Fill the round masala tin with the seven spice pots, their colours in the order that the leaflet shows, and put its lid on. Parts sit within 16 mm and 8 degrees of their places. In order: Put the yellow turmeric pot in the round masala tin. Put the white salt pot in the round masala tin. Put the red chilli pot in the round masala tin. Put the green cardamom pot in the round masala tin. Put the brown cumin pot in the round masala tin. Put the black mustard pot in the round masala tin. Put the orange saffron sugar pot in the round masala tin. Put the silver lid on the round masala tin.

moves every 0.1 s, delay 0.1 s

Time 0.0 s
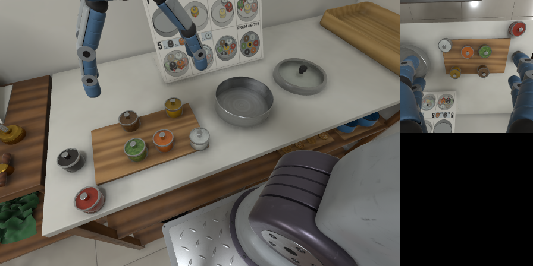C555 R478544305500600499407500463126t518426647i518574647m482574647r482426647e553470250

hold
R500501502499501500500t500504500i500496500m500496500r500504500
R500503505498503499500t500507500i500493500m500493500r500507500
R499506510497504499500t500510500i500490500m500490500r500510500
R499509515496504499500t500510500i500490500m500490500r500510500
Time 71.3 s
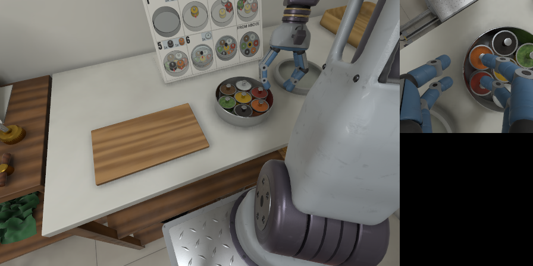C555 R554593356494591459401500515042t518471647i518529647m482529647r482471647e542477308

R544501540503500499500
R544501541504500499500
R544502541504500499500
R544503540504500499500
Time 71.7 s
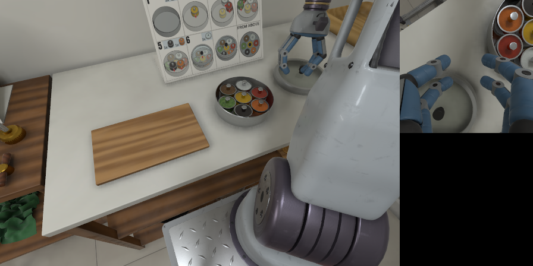C555 R571593373494593463401500515042t518471647i518529647m482529647r482471647e550483318

R540511536503500499500
R533519530503500499500
R521523520503500499500
R510520509503499499500
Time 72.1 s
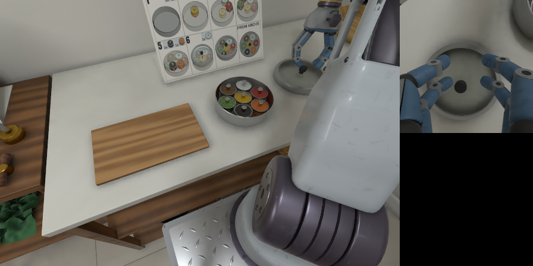C555 R586598386495594467401500515042t518471647i518529647m482529647r482471647e559493329

R503512502
hold
R500500500
hold
hold
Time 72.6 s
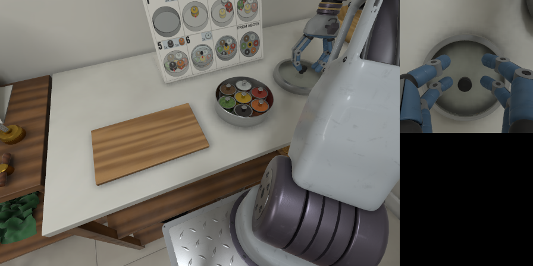C555 R588603388496595469401500514042t518471647i518529647m482529647r482471647e561495331

R501506504
R503511508
R504514508
R502512504
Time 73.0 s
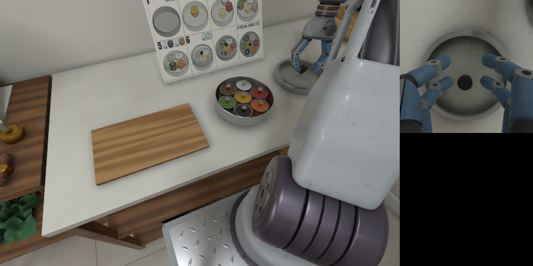C555 R589605390496595469401500514042t518471647i518529647m482529647r482471647e561497333

R501508502
hold
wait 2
Rm500491501r500510501
Rm500482495r500518495
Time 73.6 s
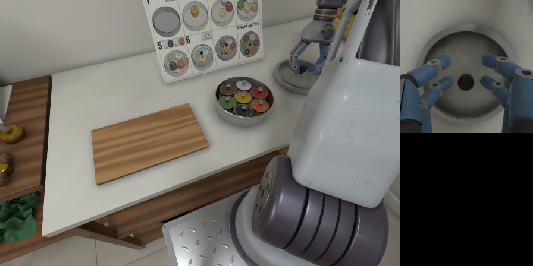C555 R589608390496595469401500514042t518471647i518529647m482529647r482471647e562499335

Rm500482495r500518495
Rm500482493r500518493
Rm500483493r500517493
Rr500517493
Rm500483493
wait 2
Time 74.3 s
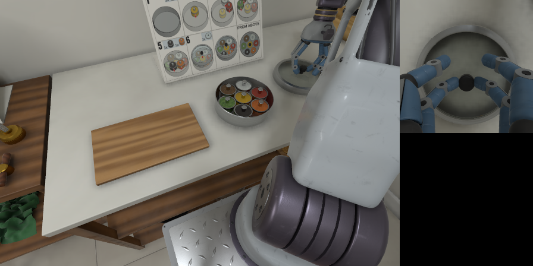C555 R589608390496595469401500514042t518471647i518529647m482517645r482482645e562499335

R500492499
R498483499
R494470496
R487463493
R476463485
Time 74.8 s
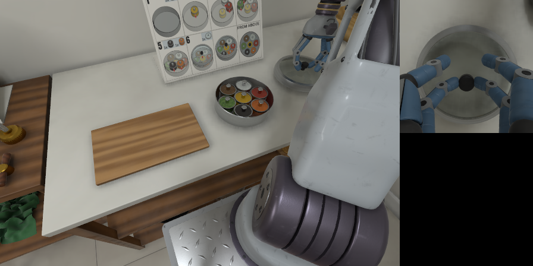C555 R588602390496595469401500514042t518471647i518529647m482517645r482482645e561496332

R465471479
R458483474
R454492472
R453498471
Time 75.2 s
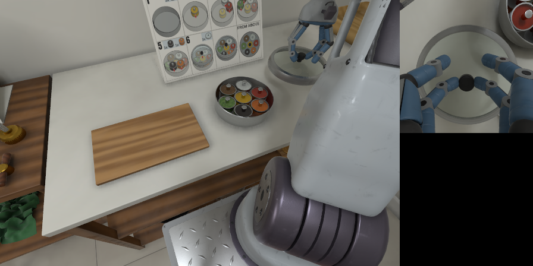C555 R576590382496595469401500514042t518471647i518529647m482517645r482482645e553486322

R453499471
R453500471
R453499471
R453499471
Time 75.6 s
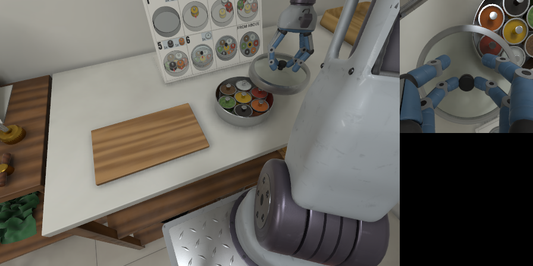C555 R557590371496595469401501514042t518471647i518529647m482517645r482482645e544479312

R454500472
R458501474
R464502478500501501500
R474504484
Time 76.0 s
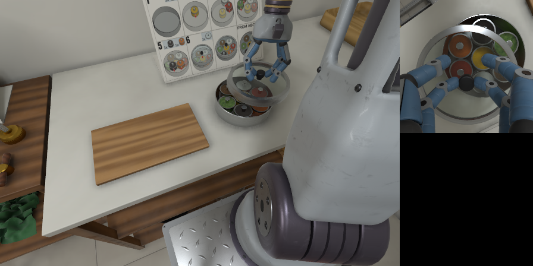C555 R538590359496595469401501514042t518471647i518529647m482517645r482482645e536474303

R483506490
R492505496
hold
hold
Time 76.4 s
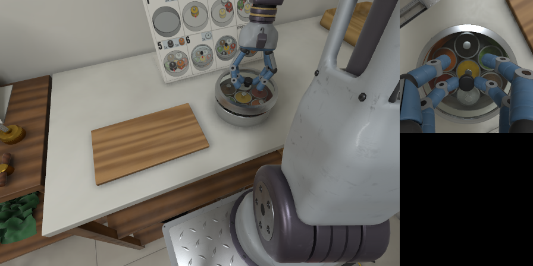C555 R530593355496595469401500515042t518471647i518529647m482517645r482482645e534473301

hold
R500503499
R500506499
R500509499
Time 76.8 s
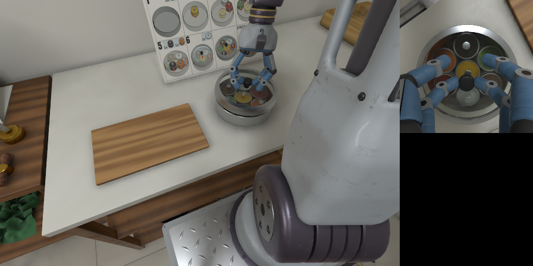C555 R530593354495595469401500515042t518471647i518529647m482517645r482482645e534474301

R500509500
R500509500
R500508500
R500507500
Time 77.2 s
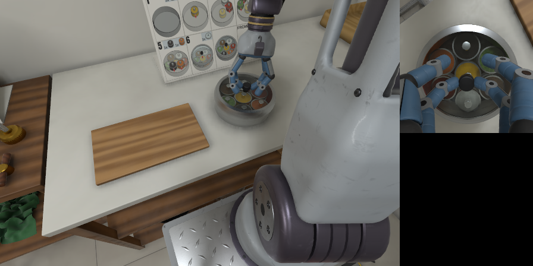C555 R530597354495595468401500515042t518471647i518529647m482517645r482482645e534474303

R500505500
R500503500
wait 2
Rm500491497r500509497
R500502500m500499500r500501500
Rt500499500i500501500m500501500r500499500
R500500500
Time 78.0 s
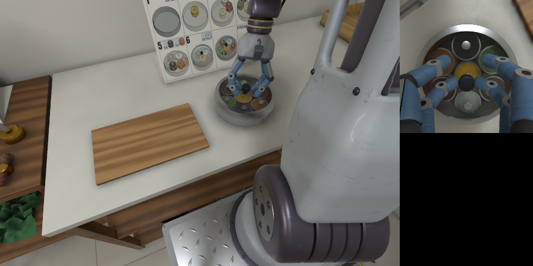C555 R530598354495595469401500515042t518471647i518529647m482518645r482481645e534475304

R500491500t500498500i500502500
R500479499t500498500i500502500m500501500r500499500
R500463498t500495500i500505500m500505500r500495500
R500452496t500494500i500506500m500512501r500489501
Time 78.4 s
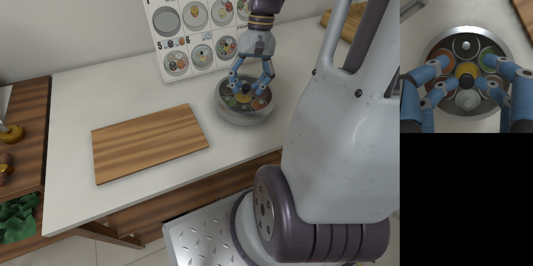C555 R530595354495595469401500515045t518469647i518531647m482519645r482480645e534474302

R499448491t500496500i500504500m500513501r500488501
R498452487t500499500i500501500m500510501r500490501
R498464486t500501500i500499500
R498476490
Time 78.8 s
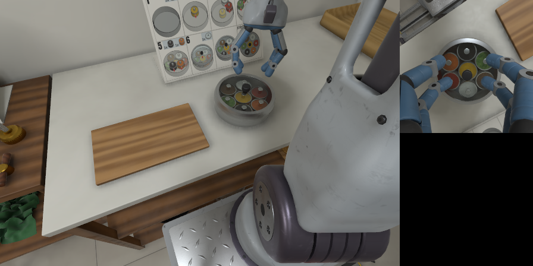C555 R530576351495595469401500515055t518464647i518535647m482532646r482469646e534470288

R499489495t500501500
R500496498
hold
hold
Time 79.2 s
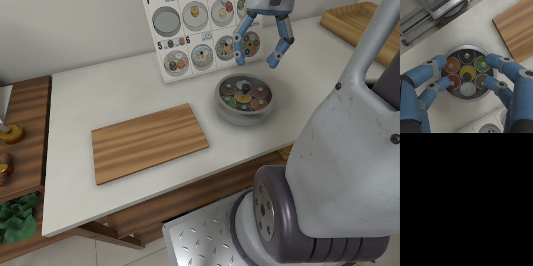C555 R530569348495595469401500515053t518465647i518535647m482533646r482466646e534469282

hold
hold
hold
hold
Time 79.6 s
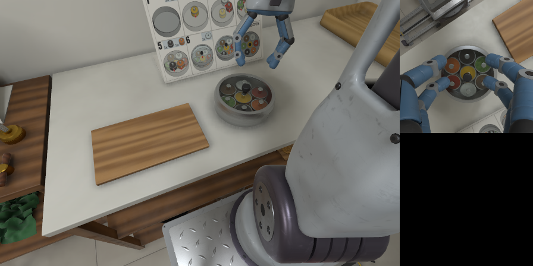C555 R530569348495595469401500515053t518465647i518535647m482533646r482466646e534469282

hold
hold
hold
hold
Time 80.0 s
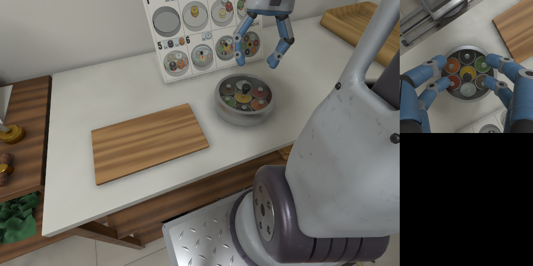C555 R530569348495595469401500515053t518465647i518535647m482533646r482466646e534469282

done
